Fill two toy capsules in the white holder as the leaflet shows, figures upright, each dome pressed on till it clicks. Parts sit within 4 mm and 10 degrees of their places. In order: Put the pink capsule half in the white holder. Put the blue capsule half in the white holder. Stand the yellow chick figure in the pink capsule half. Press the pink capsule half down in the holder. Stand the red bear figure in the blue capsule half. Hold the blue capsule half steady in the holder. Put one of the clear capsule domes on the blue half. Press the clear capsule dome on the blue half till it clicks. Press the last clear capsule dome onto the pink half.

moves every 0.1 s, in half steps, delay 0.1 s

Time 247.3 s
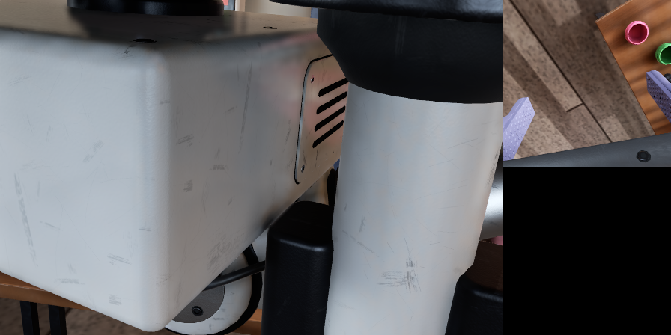C520 R565559413500600500409500542110e580514324

hold
B500501500
B500504500
B499509500
B498513500
B498517500
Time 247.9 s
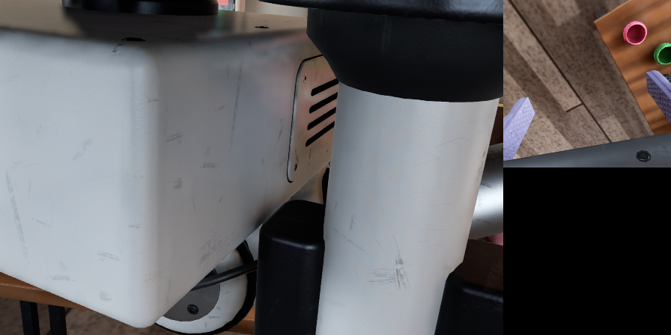C520 R562559414500600500409500542110e577514325

B498521500
B498525500
B497528501
B497531501
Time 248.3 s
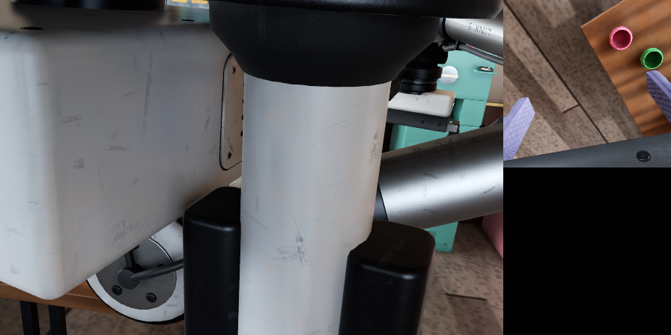C520 R553559417500600500409500542110e567514329

B496534500
B496537500
B496539500
B496541500
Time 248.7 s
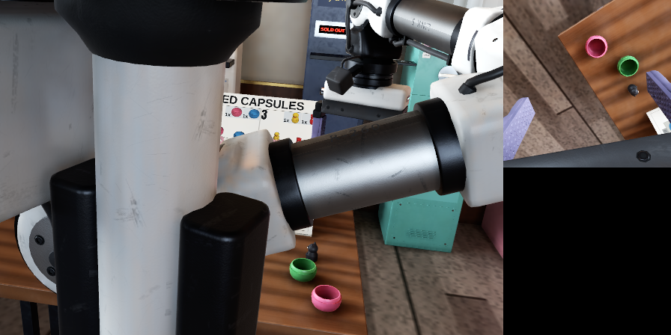C520 R536559423500600500409500542110e552514334

B496542500
B496544501
B495544501
B495544500
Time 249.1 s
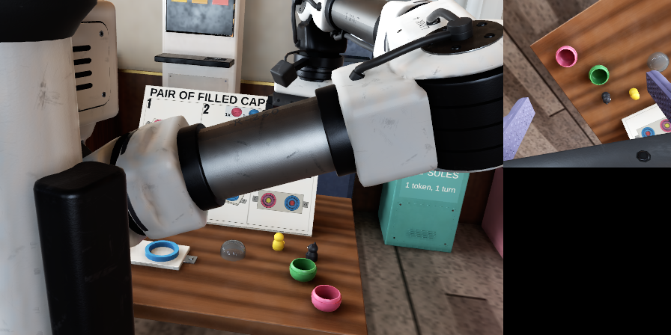C520 R521559429500600500409500542110e534514341

B496544500
B496544500
B496542501
B496541501
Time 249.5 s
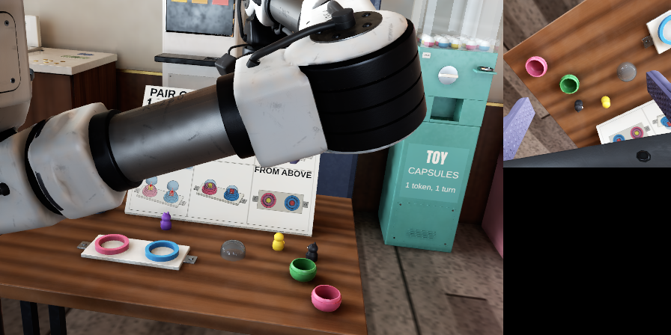C520 R503559435500600500409500542110e516514347

B496539500
B496537500
B496534500
B497531500
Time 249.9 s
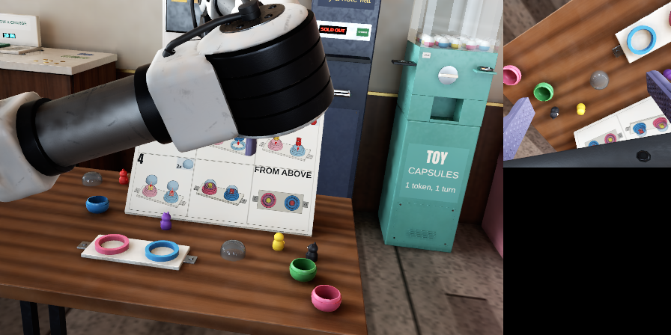C520 R487559441500600500409500542110e501514353

B497528500
B497525500
B498521500
B498517500
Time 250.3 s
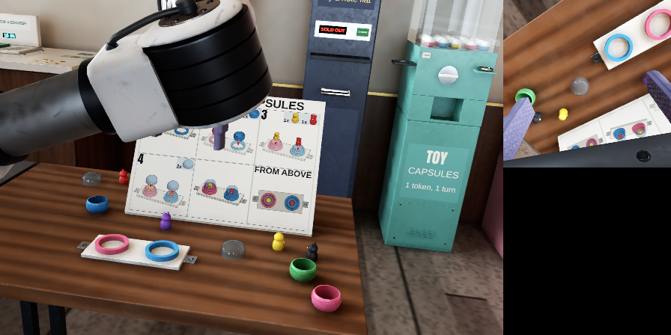C520 R475559444500600500409500542110e490514356

B499513501
B499508501
B500504500
hold
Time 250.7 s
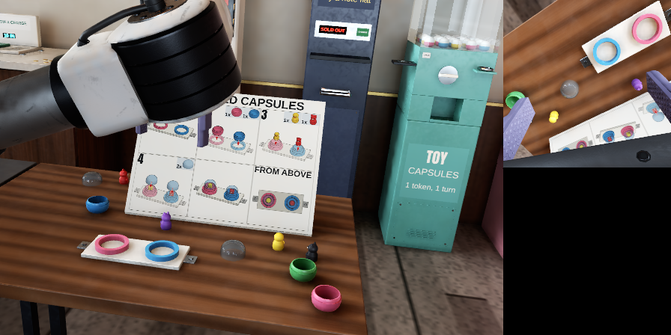C520 R470559446501600500409500542110e486514358

hold
hold
R503502499
R516512494500502500500
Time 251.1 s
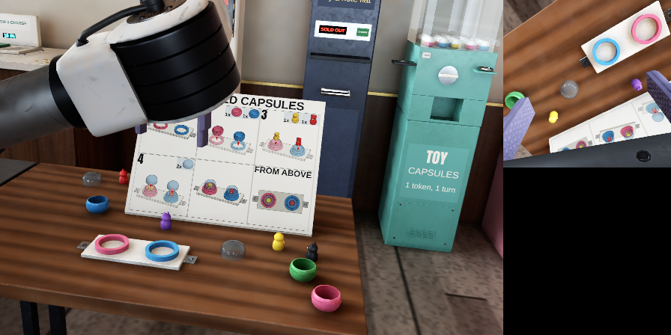C520 R471560446500600500409500542110e486514358

R533524489500504500460
R556536483500512500460
R573548478500520500460
R581556475500524500500
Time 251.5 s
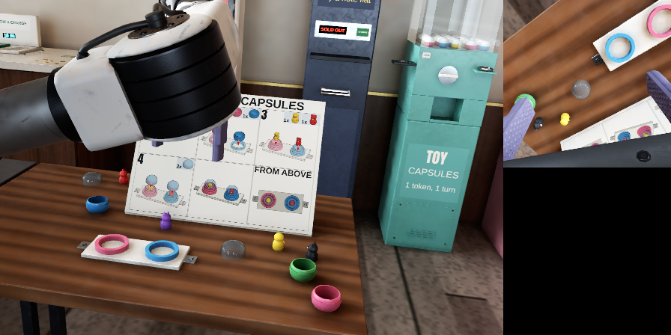C520 R484569442500600500414500552089e487519353

R586558473500526500472
R588558473501526498500
R586560473501526498500
R586560473500526500500
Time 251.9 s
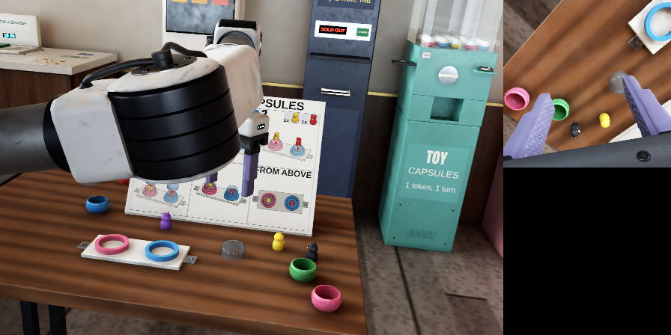C520 R501580437500600501424500565068e488527347

R588558473500526500500
R588558473501526498500
R586558473501526498500
R586560473499526497500
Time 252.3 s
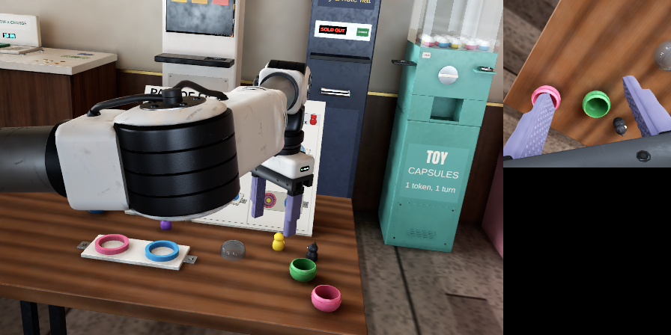C520 R520593432500600501439499579068e489534346

R586560474499524497500
R575556479500522500500
R563550482500520500500
R542542488501516498500
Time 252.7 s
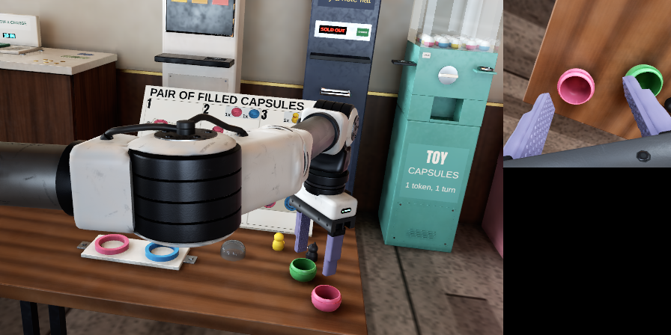C520 R537605427499600500453500588068e491541349

R527530494501510498500
R512516497
hold
hold
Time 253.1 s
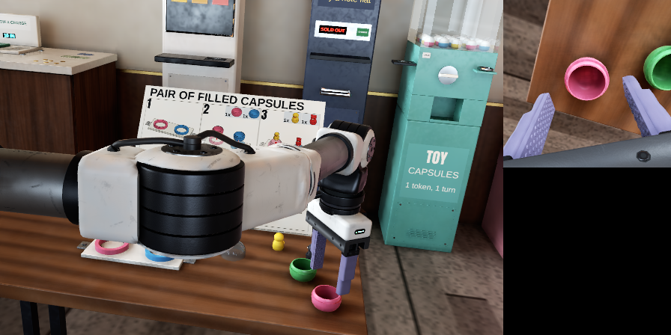C520 R540609426500600500457500590068e491543350

hold
R500516500
R502534501
R502540501
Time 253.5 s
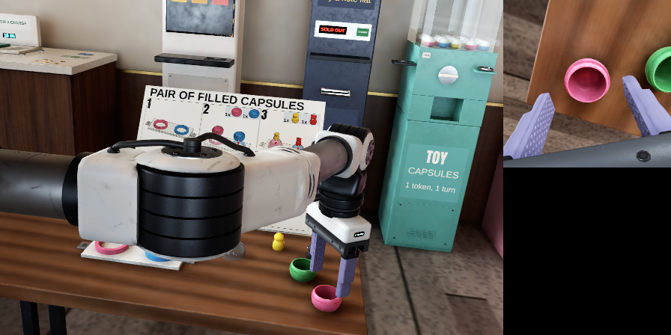C520 R540613426500600500457500590068e491545350

R499534502500500500475
R500524500
R500514500
R500508500
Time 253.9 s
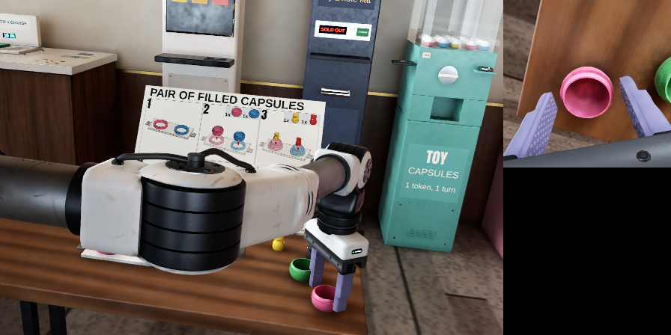C520 R540618426500600500457500590050e491548350

hold
hold
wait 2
R497482501
R492462503
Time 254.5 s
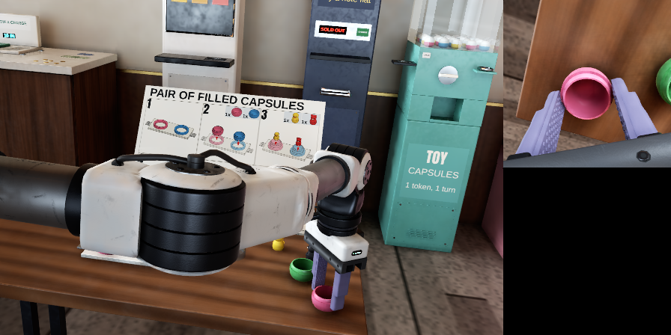C520 R540618426500600500457500590047e491547350

R467448511
R438448521
R415464530
R401484537
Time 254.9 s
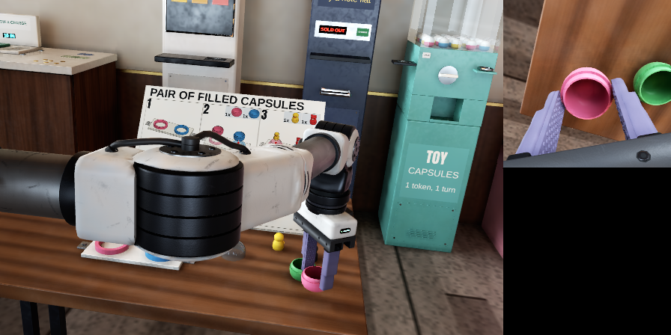C520 R531607429501600500457500590047e490541347

R396498537
R396500537
R396500537
R395500539
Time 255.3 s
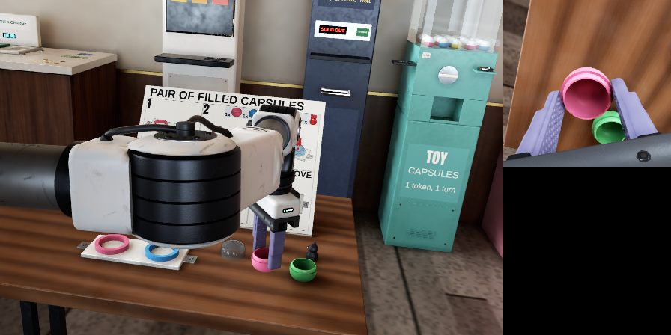C520 R509607437501600500457500590047e490539348

R395500539
R396500537
R396500537
R396500537
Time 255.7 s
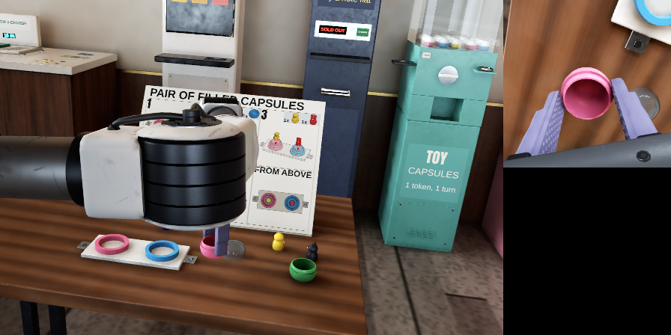C520 R486607445501600500457500590047e492537356

R396500537
R396500537
R396500537
R399502536
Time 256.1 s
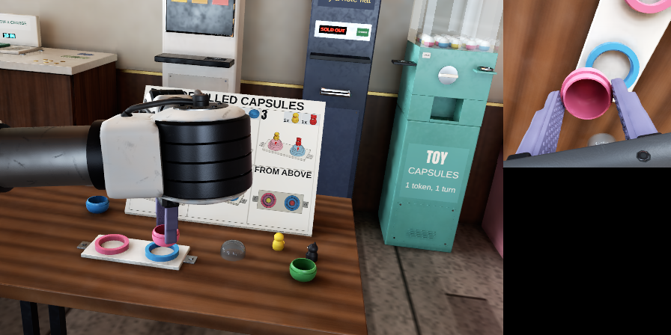C520 R460607454501600500457500590047e492537369

R407506533
R422508529
R443512521e493512550
R464514512e494516532
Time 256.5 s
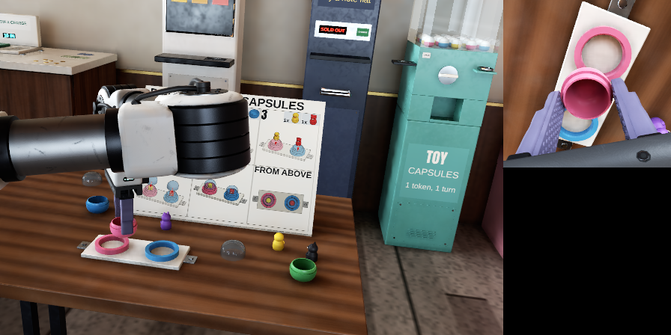C520 R444608459500600500457500590047e491538383

R482510505
hold
hold
hold
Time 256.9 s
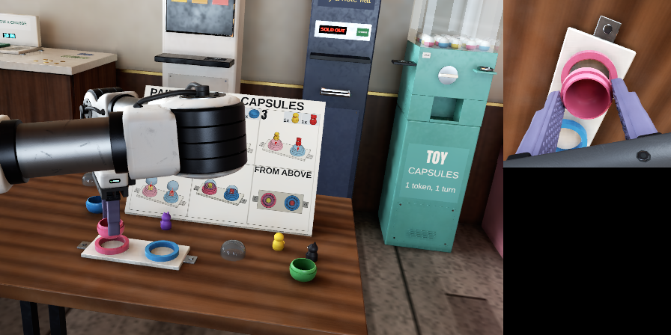C520 R441610460500600501457500590047e491539385

R501514503
R502526505
R502528505
R501524503500502500516
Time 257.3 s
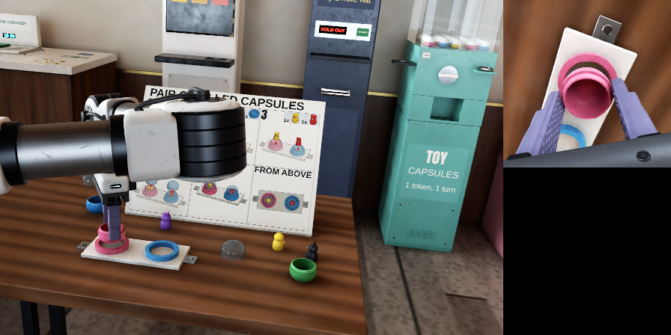C520 R441615461500600500457500590047e491541386

R500516500
R500508500
R500504500
hold
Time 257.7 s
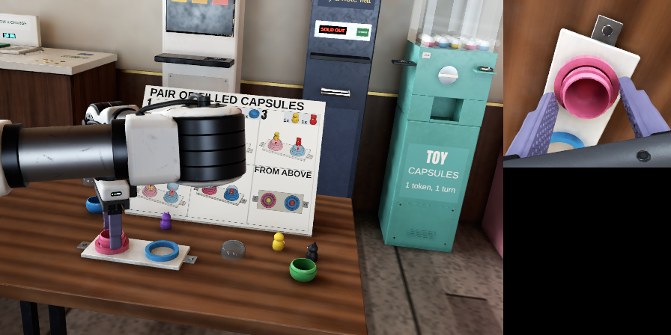C520 R441616461500600500458500591063e491542386

hold
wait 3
R500480500
R497460507500500500505
R485456535
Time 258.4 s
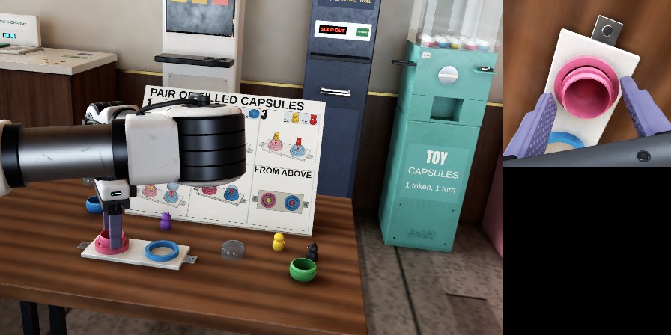C520 R441614461500600500458500591063e490540387

R469464565
R459478587
R455492596
R454500598
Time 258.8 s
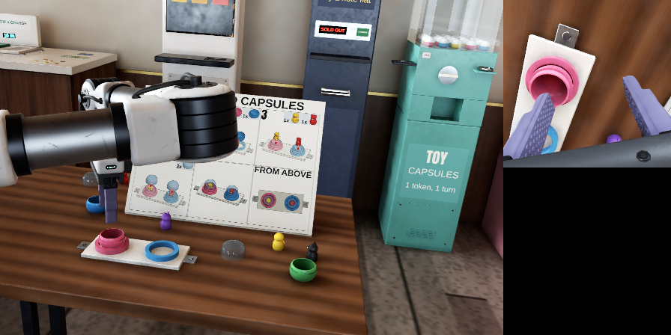C520 R434607476500600500458500591068e484539404

R454502598501500498500
R459506589
R464510576
R476514555
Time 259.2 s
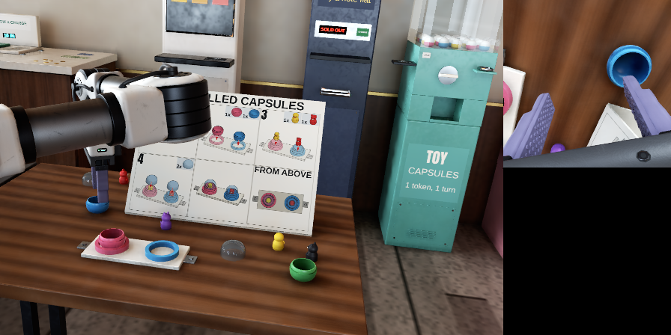C520 R424608495500600500458500591068e474540423

R485514535
R493510516
hold
hold
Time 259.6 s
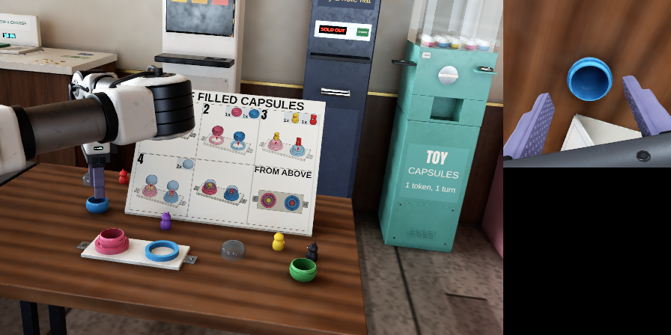C520 R421610502500600500458500591068e471542427

hold
R501516503
R500530504
R499536502
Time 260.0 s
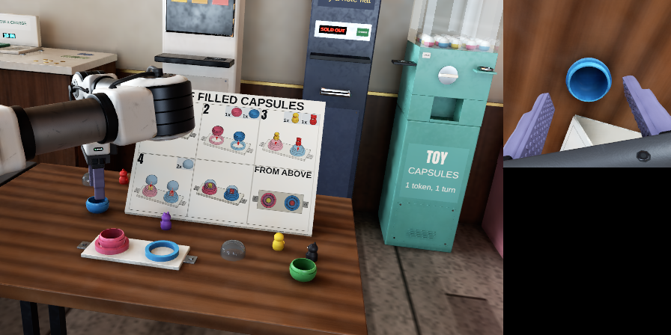C520 R421612502500600500458500591068e470543427

R500532500500498500475
R500522500
R500514500500500500500
hold
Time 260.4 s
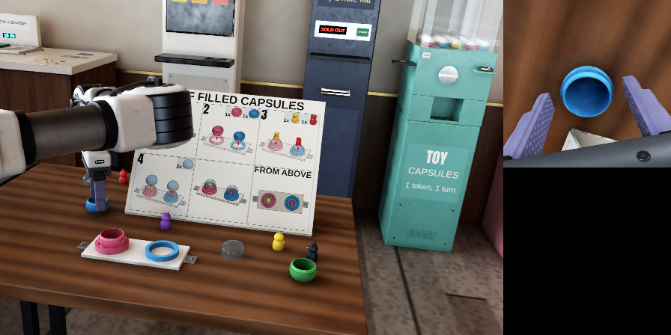C520 R421618502500600500457500590068e470546427

hold
R500500500
hold
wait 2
R501482498
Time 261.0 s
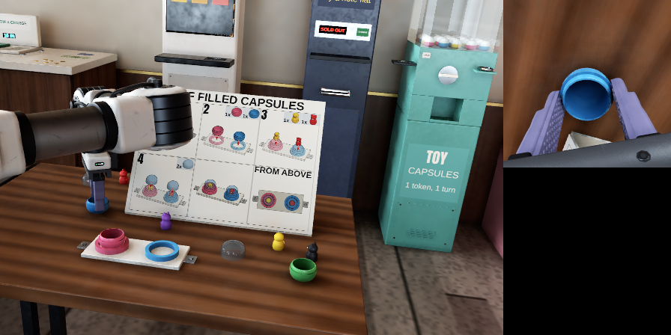C520 R421619502500600500457500590046e470546427

R504462495
R521450477
R541450457
R559466441
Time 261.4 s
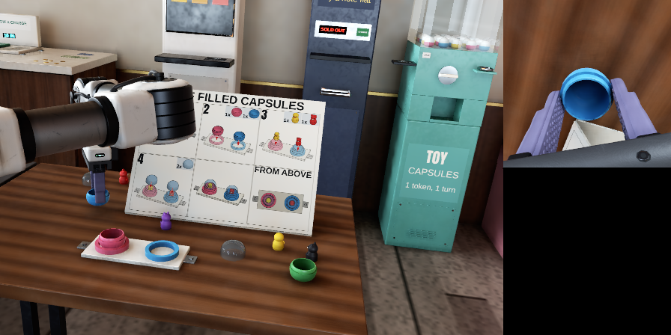C520 R424611499501600501457500590046e475541422

R568484431
R570496426e550502413
R570498426e544504410
R570500426e537496411
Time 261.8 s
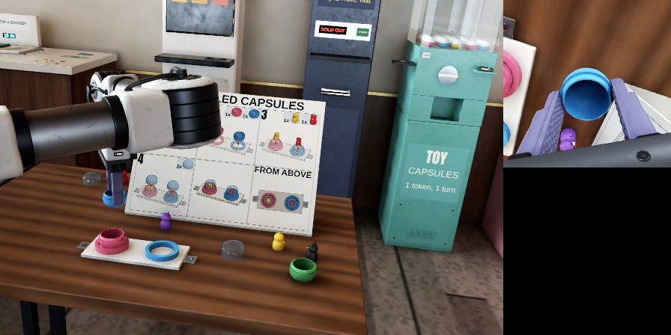C520 R439607484500600501457499590046e485540403

R572500427
R572500427
R569504428
R563506436
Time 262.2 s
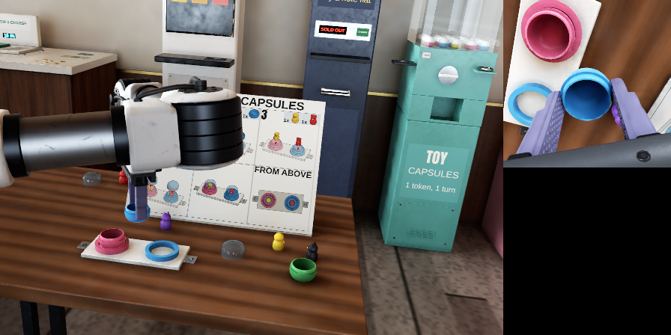C520 R456607467501600501457500590046e491538383

R553508445
R538512460
R525514474
R512510488
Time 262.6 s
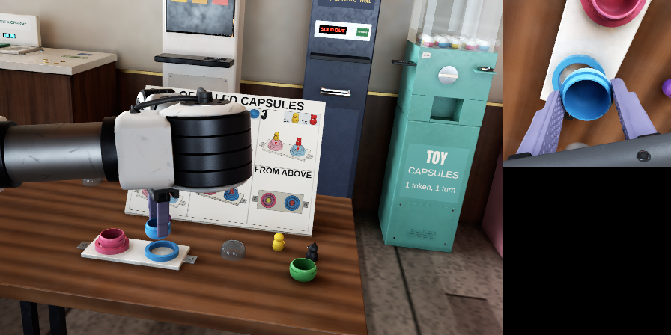C520 R465609458501600500457500590046e492539372

hold
hold
hold
R501512503
R500524504
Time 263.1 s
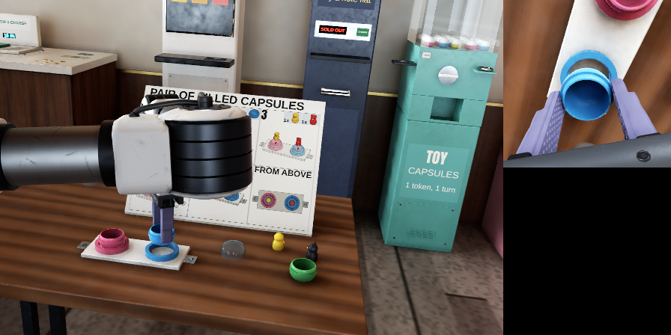C520 R466610457501600500457500590046e492539371

R500528504
R500524500500500500517
R500516500
R500510500
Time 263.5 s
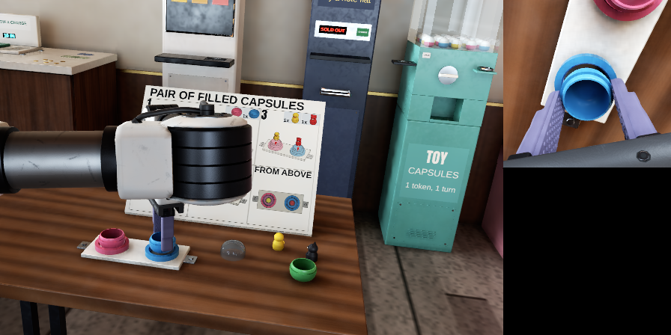C520 R466616458501600500457500590046e492542372

hold
hold
R500500500
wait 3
R500482500
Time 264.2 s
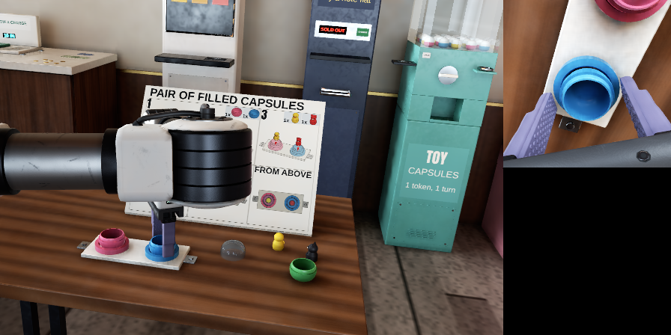C520 R466617458501600500457500590063e493542372

R504462500500498500477
R526452505500492500500
R552452512500488500500
R573468517499486502500
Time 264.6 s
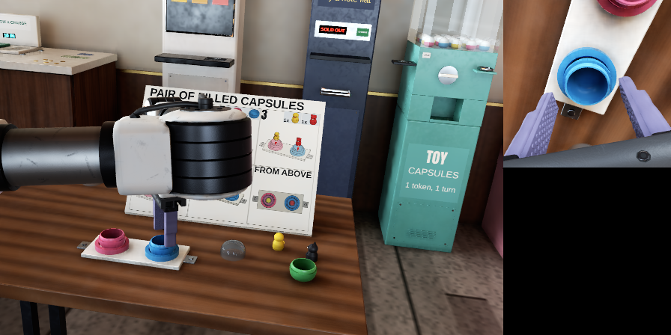C520 R471608459501600500453500588040e492538371

R589484522500486500500
R593494522500486500500
R595498522500484500500
R595500522501484498500
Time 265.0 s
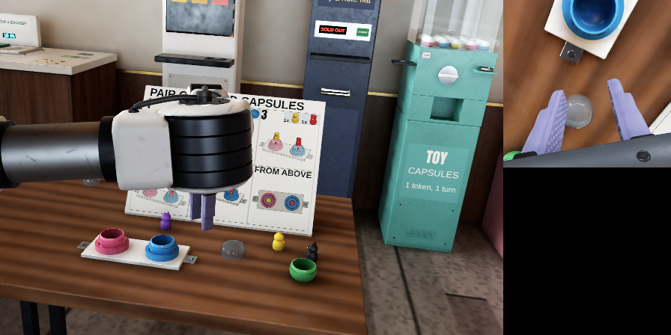C520 R488605463500600500445500583040e492538373

R592502523501486498500
R593502522500486500500
R593504522500486500500
R585506520501486498500
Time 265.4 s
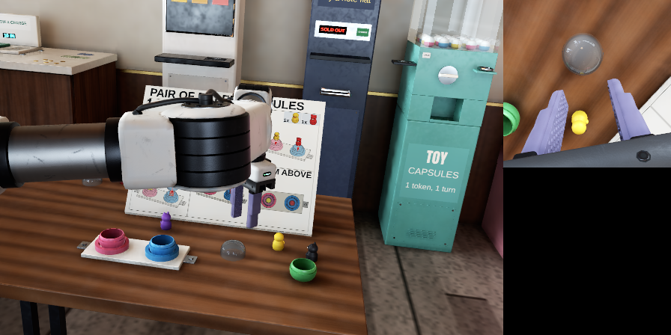C520 R509605468499600500436499576040e492541380

R571510518501488498500
R551512514499492497500
R532514507499494497500
R515510505
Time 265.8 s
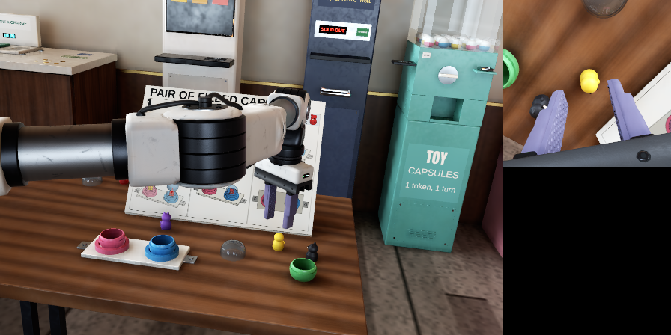C520 R522607472500600500430500571040e490543387

hold
hold
hold
R495514502
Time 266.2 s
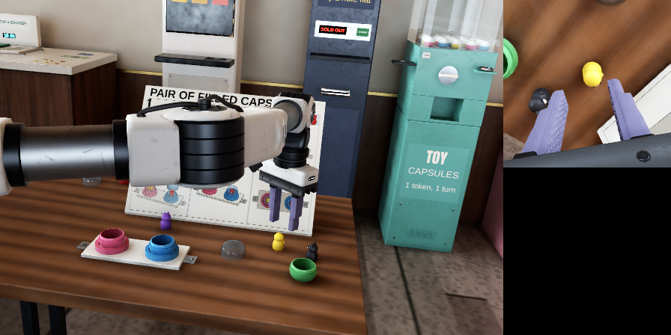C520 R523608472500600500429500571040e490543388

R489526504
R491530505
R497528503500500500473
R500522500
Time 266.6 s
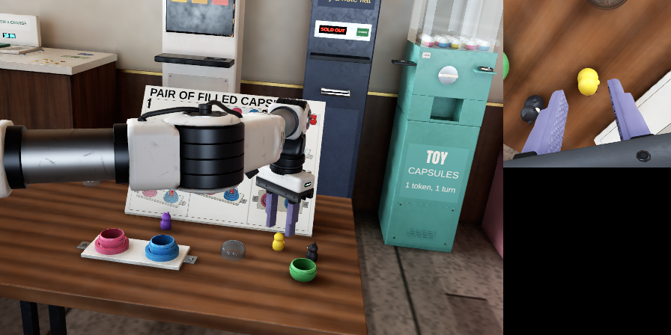C520 R522613473500600500429500570040e490546388

R500514500
hold
hold
hold
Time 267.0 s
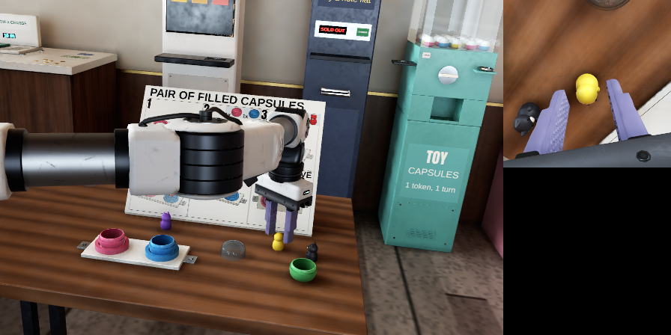C520 R522616473500600500429500571024e490547388

hold
hold
R500500500500500500493
R500500500500500500504
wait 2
R500484500500504500500
R498468499500514500500
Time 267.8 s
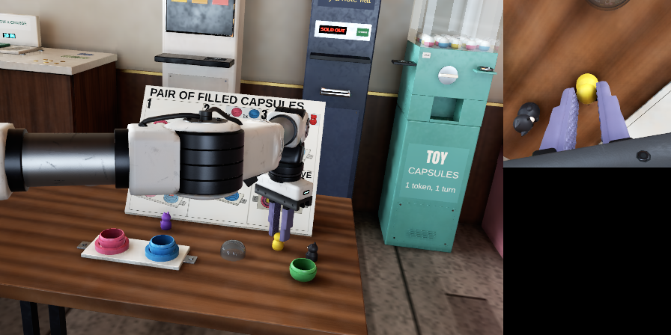C520 R522615473500600500430500571020e490546388

R488450497500534500500
R474442495500556500500
R452450494500568500500
R433464492500572500500
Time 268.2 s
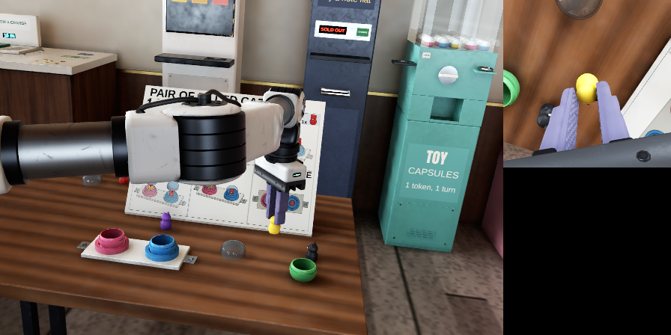C520 R516604472501600500460500592020e491540385

R423480490500574500500
R420492489501576503500
R420498489501576503500
R420500489499576502500
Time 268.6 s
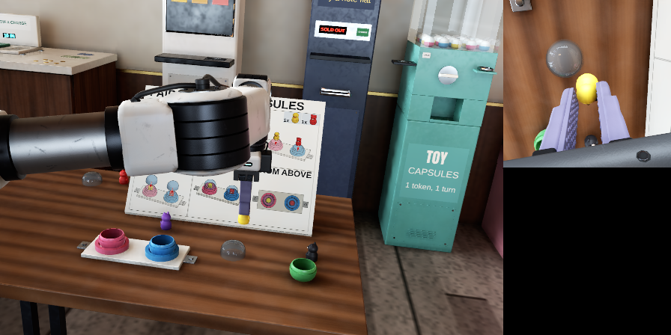C520 R497601469500600501522499598020e491535379

R420500489500574500500e500492489
R420500489500574500500
R420500489499576502500
R419500490499576502500
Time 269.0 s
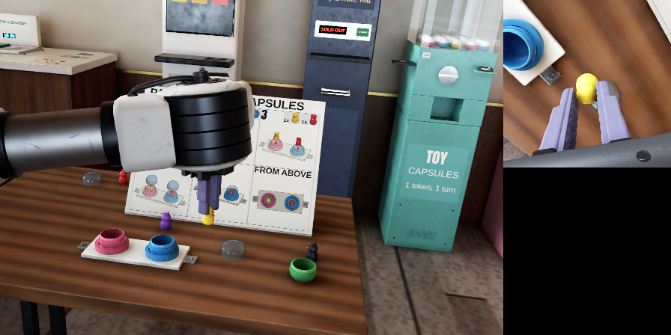C520 R480601466500600500571500571020e491533377

R419500490500576500500
R420500489500576500500
R420500489500574500500
R420500489500574500500
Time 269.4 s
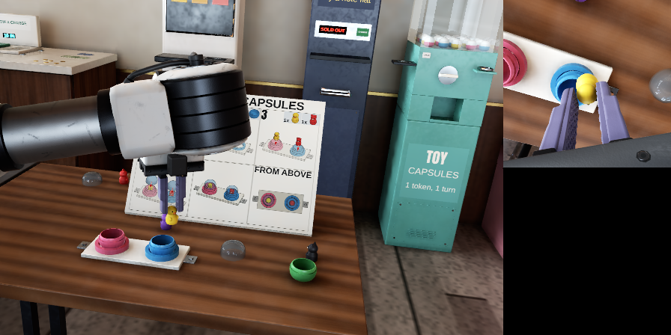C520 R464601464501600500596499529020e490528378

R419502490499576502500
R419504490499574502500
R428506490500568500500
R440508491500558500500
